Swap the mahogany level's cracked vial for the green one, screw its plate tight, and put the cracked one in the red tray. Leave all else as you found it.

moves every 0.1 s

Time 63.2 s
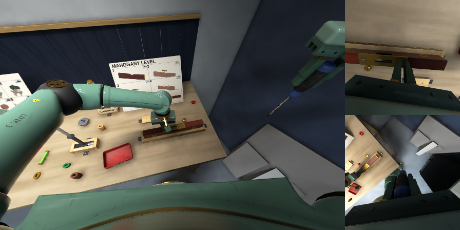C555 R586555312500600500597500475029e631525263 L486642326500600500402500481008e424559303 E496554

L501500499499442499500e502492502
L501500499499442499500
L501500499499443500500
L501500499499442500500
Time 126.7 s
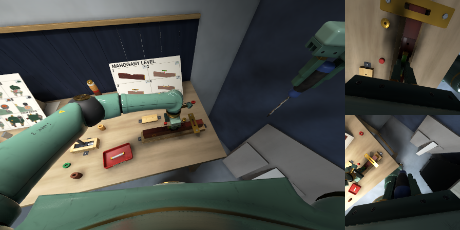C555 R586555312500600500597500475029e631525263 L498644330501600500523500403010e435569301 E496554

hold
L500500500
hold
L500501500
L500502500
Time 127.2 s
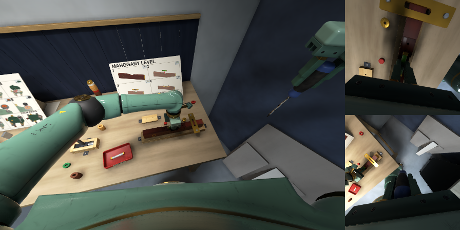C555 R586555312500600500597500475029e631525263 L498645330500600500523500403010e435570301 E496554

L500503499
L500504499
L500504500
L500504500
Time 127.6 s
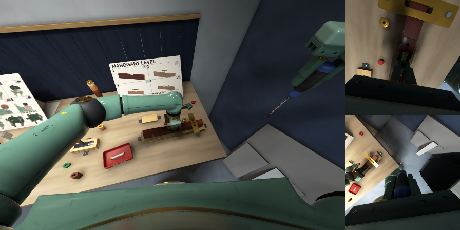C555 R586555312500600500597500475029e631525263 L498646330500600500523500403010e436571300 E496554

hold
hold
hold
L499499500500500500516
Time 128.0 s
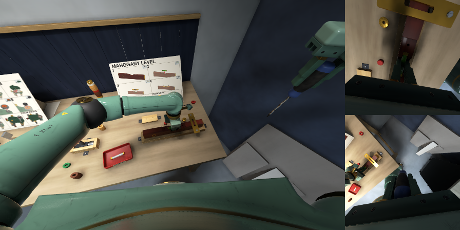C555 R586555312500600500597500475029e631525263 L498647330500600500523500403010e436571300 E496554

hold
hold
hold
L500497499
L500491499500500501500
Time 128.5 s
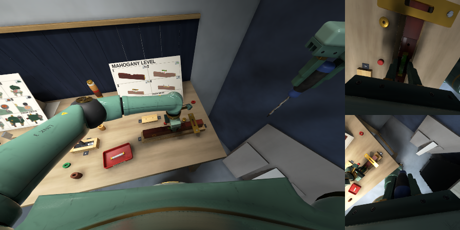C555 R586555312500600500597500475029e631525263 L498647330500600500523500403026e436571300 E496554

L500484500500500501526
L502478500
L509481501500512500500
L522490504500533500500
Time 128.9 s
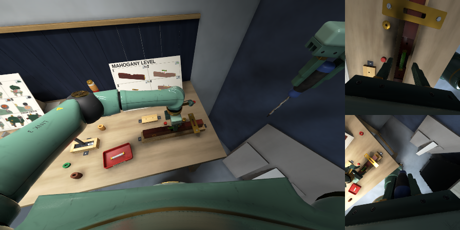C555 R586555312500600500597500475029e631525263 L500639330500600500517500401052e436567302 E496554

L531498506500548500500
L534500507500553500500
L533500507501554500500
L532500506501554500500
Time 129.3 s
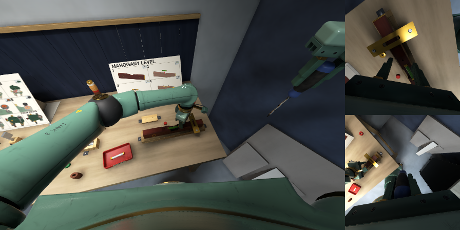C555 R586555312500600500597500475029e631525263 L513639333500600499446499416052e451568300 E496554

L530500505501554500500
L527500505501554500500
L521500505501542500500
L515501503501521499500
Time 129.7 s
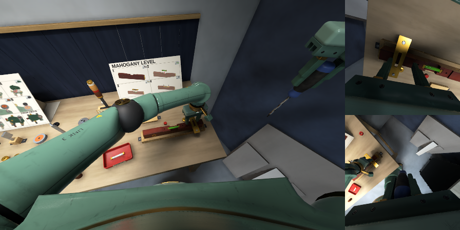C555 R586555312500600500597500475029e631525263 L523639336499600499405499469052e467568295 E496554

L508501502
hold
L501500500
L500500499500500500500
L500500499
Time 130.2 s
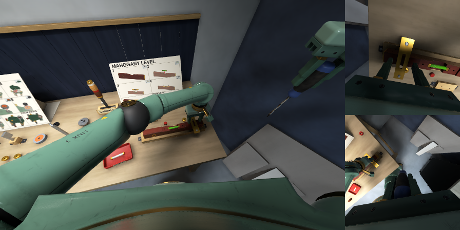C555 R586555312500600500597500475029e631525263 L526639336500600500402500479052e470568294 E496554

hold
hold
L500503500
L499507500
L499508500
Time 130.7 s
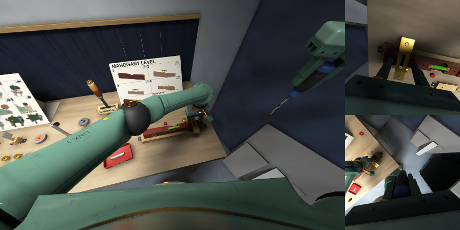C555 R586555312500600500597500475029e631525263 L526641336500600500402500479052e471568293 E496554

L499507501
L498504501
hold
L499500499
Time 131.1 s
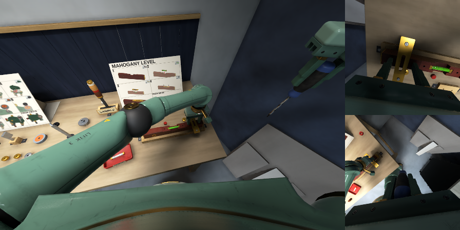C555 R586555312500600500597500475029e631525263 L526643337500600500402500479052e472569293 E496554

L500501499501500500474
hold
L500499500
L500495500
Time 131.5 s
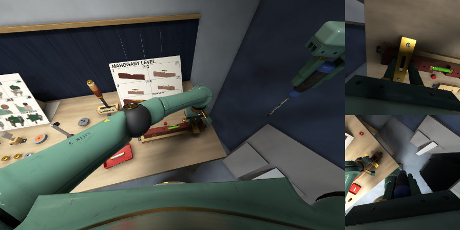C555 R586555312500600500597500475029e631525263 L526643337500600501402500479032e472569293 E496554

L500490500
L496487499
L491487497499497500500
L481492496499478500500
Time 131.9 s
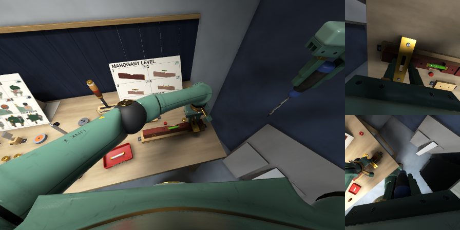C555 R586555312500600500597500475029e631525263 L524639336500600501403500477032e467568295 E496554

L474497494499458499500e462501513
L471499492499448499500
L470499492499446500500
L473500493499446500500
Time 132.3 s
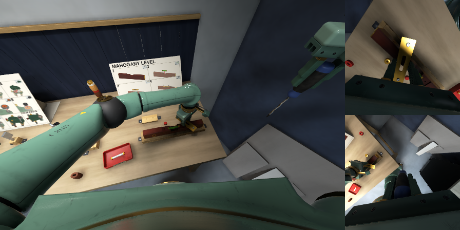C555 R586555312500600500597500475029e631525263 L513638333500600501439501421032e451569300 E496554

L476500494499446500500
L480500495499446500500
L485500496499450500500
L490501497499468500500
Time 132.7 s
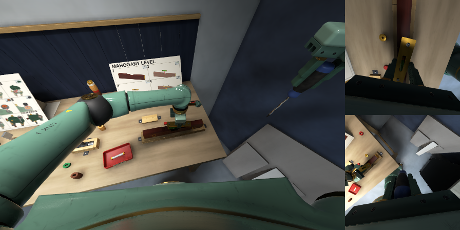C555 R586555312500600500597500475029e631525263 L505638331500600501512501401032e441569301 E496554

L495502498
L498502499
L499501500500500500500
L500501500
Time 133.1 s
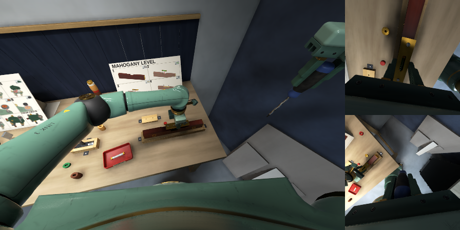C555 R586555312500600500597500475029e631525263 L503639331500600500522500402032e439569301 E496554

hold
hold
hold
hold
L494500498
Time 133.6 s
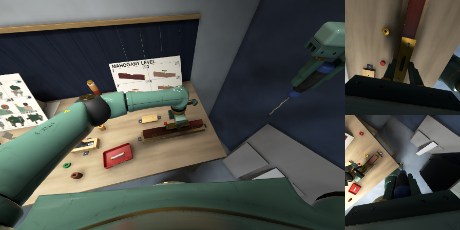C555 R586555312500600500597500475029e631525263 L503640331500600500522500402032e440569301 E496554

L489500497500499500500
L488500497e488497502
L490500498500499500500
L493501499500499500500
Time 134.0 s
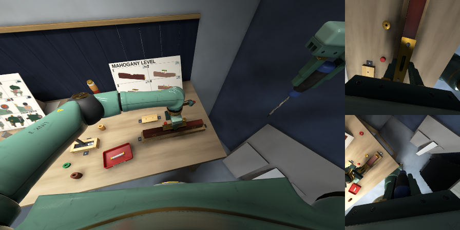C555 R586555312500600500597500475029e631525263 L499640330500600500524500403032e435568301 E496554

L497502500
L500503500
L500502500
L500502499
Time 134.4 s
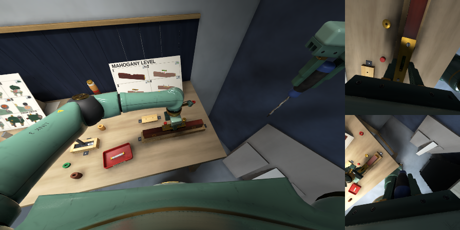C555 R586555312500600500597500475029e631525263 L498641330500600500524500403032e435569301 E496554

hold
L500501499
L500502500
L500502500500501500500
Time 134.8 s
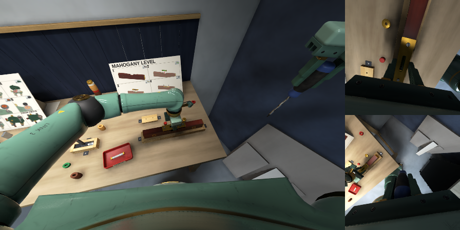C555 R586555312500600500597500475029e631525263 L498642330500600500524500403032e435570301 E496554

L500501499500502500500
L499502499
L499503499
L500503500
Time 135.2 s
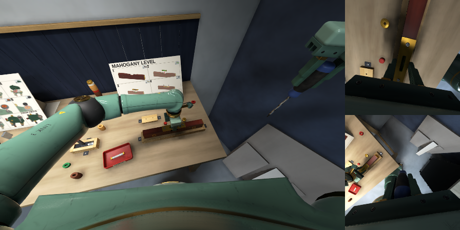C555 R586555312500600500597500475029e631525263 L498644330500600500522500403032e435570300 E496554

L500503500
hold
hold
hold
L500501500500500500513
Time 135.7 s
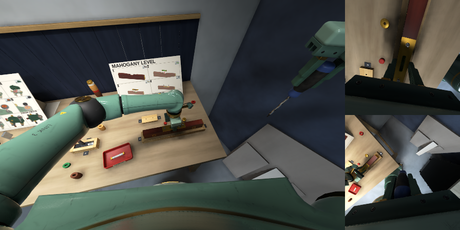C555 R586555312500600500597500475029e631525263 L498644330500600500522500402032e435571300 E496554

hold
hold
hold
L499497499
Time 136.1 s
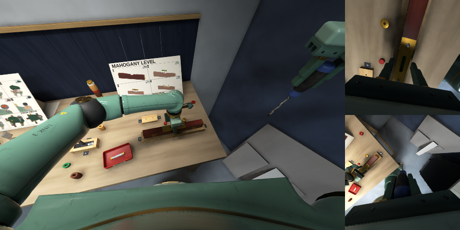C555 R586555312500600500597500475029e631525263 L498644330500600500522500402045e436571300 E496554

L499494499
L500491500
L500489500
L496490498499487500500
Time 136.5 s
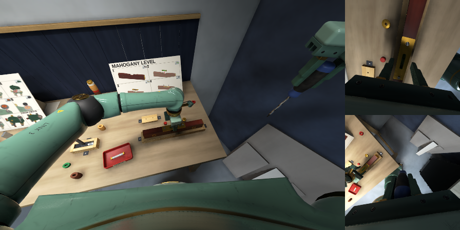C555 R586555312500600500597500475029e631525263 L498641330500600500522500402045e435569301 E496554

L490494497499465500500
L484497497500449500475
L482499496500444499500
L483500496499444499500
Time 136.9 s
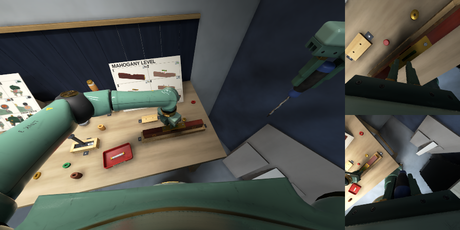C555 R586555312500600500597500475029e631525263 L492640328500600500582500443020e428567301 E496554

L484500496499444500500
L487499496499444500500
L489499497499443500500
L492501498499443500500
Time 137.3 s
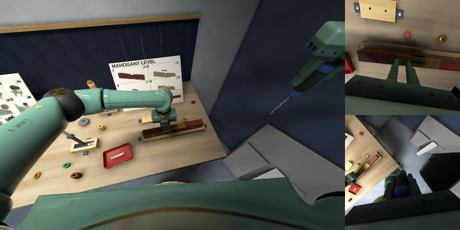C555 R586555312500600500597500475029e631525263 L487640327500600500599500512020e423564301 E496554

L495503498500443500500
L497504499500444500500
L499504499500444499500
L500504500500456500500
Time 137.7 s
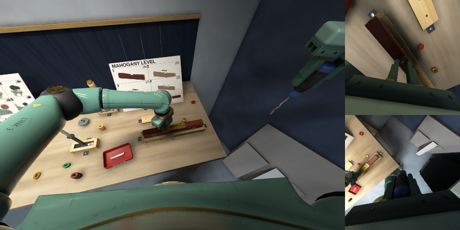C555 R586555312500600500597500475029e631525263 L486641327500600500550500587020e422563302 E496554

L500505500500478500500
L500503500
hold
hold
L501500499500500500497
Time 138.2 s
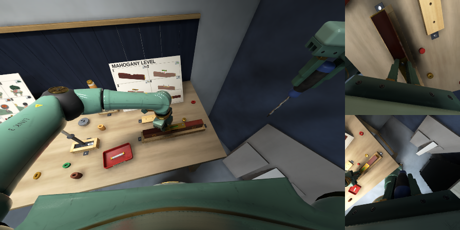C555 R586555312500600500597500475029e631525263 L486643327500600500540500591020e423563302 E496554

L502500499500500500480
L502500499
hold
hold
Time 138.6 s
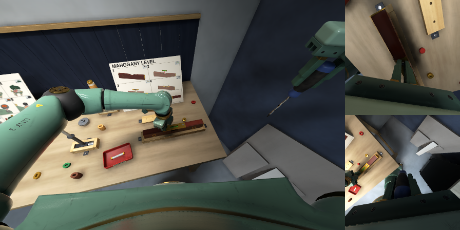C555 R586555312500600500597500475029e631525263 L486643327500600500540500592008e423563302 E496554

L502500499500504500500
L501500499500524500500
L501500499500545500500
L502500499500555500500
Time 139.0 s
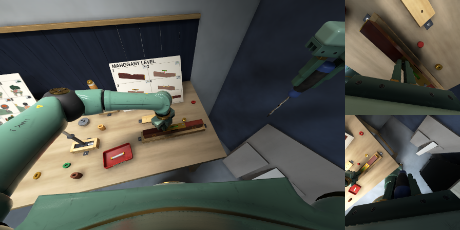C555 R586555312500600500597500475029e631525263 L486643327499600500568500574008e423564301 E496554

L502500499500557500500
L502500500500557500500
L502500500500558500500
L502500500500557500500
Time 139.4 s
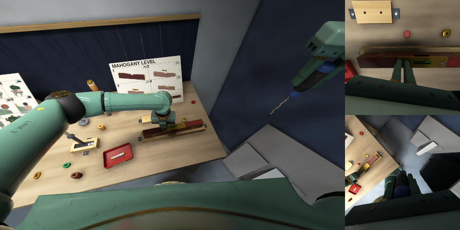C555 R586555312500600500597500475029e631525263 L486643327499600500600501499008e423566301 E496554

L502500500500557499500
L502500500500557499500
L502500500500557500500
L502500500501557500500
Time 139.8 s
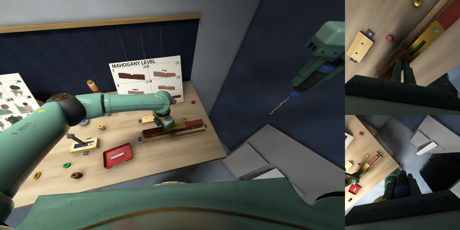C555 R586555312500600500597500475029e631525263 L486643327499600500559500419008e423568300 E496554

L503499499501557500500
L503499499500558499500
L503500500500558499500
L503499500501557499500
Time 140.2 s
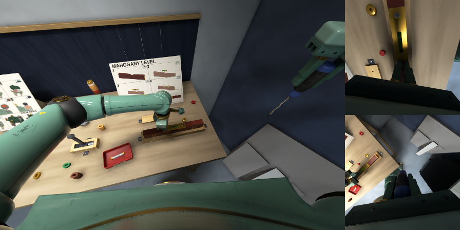C555 R586555312500600500597500475029e631525263 L486643327500600500480500402008e422569299 E496554

L502499500501557500500
L502499500501557500500
L502500499500558500500
L502499499500558499500
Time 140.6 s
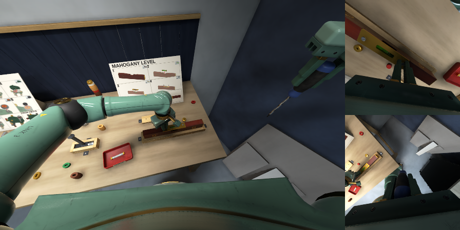C555 R586555312500600500597500475029e631525263 L486643327499600500414499449008e422571299 E496554

L502499499500557499500
L502499499500558499500
L502500499501558500500
L502499499501558500500
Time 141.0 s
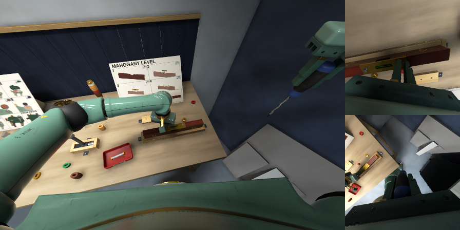C555 R586555312500600500597500475029e631525263 L486643327499600500402499519008e422572298 E496554

L502499499500557500500
L502500500500557499500
L502500500500557499500
L501499500500557500500
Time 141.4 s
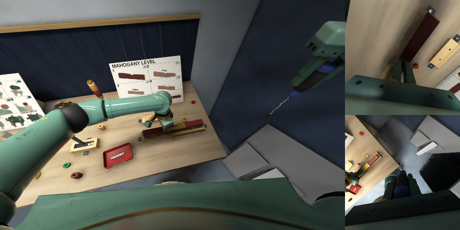C555 R586555312500600500597500475029e631525263 L486643327500600500457500590008e422573297 E496554

L501499500500554500500
L501499500500535499500
L501499500501514499500
hold
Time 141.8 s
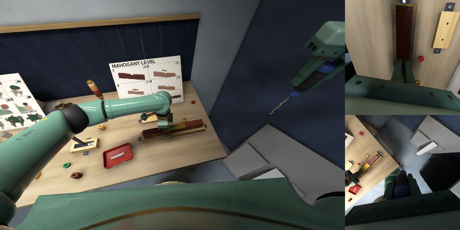C555 R586555312500600500597500475029e631525263 L486643327500600500497500600008e422574297 E496554

hold
L501499500500477500510
L501499500499454500509
L501500500499443499500
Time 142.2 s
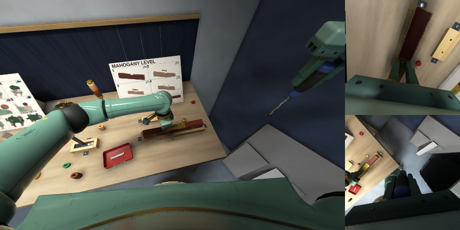C555 R586555312500600500597500475029e631525263 L486643327500600500465500594017e422574297 E496554

L500500499500443499500
L499499499500442500500
L499499500500443500500
L500500500500443500500e501494503
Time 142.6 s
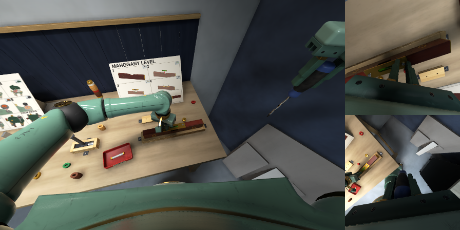C555 R586555312500600500597500475029e631525263 L486643327500600500404500526017e422573298 E496554

L500500500499443500500
L500499500499443500500
L500500499499443500500
L500499499500443500500
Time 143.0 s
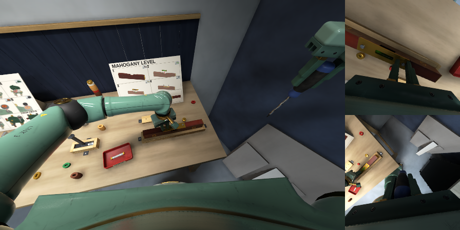C555 R586555312500600500597500475029e631525263 L486643327500600500416500446017e422571298 E496554

L500499500500443500500
L500499500500443500500
L500500499499443500500
L500500499499443500500
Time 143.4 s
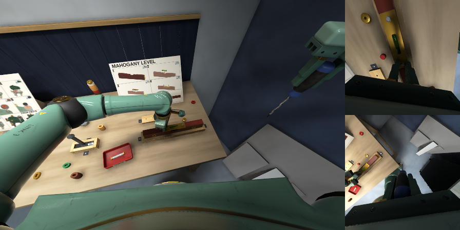C555 R586555312500600500597500475029e631525263 L486643327500600500474500403017e422570299 E496554

L500499500500443500500
L500499500500443500500
L500499499500442499500
L500500499500443499500
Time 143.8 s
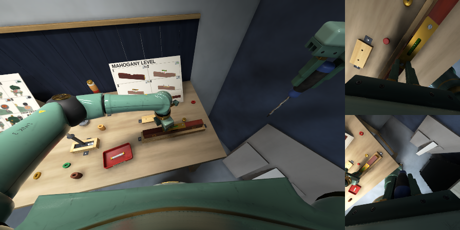C555 R586555312500600500597500475029e631525263 L486643327500600500564500423017e422568300 E496554

L499500500499443500500
L500499500499443500500
L500499500500443500500
L500500499500443499500
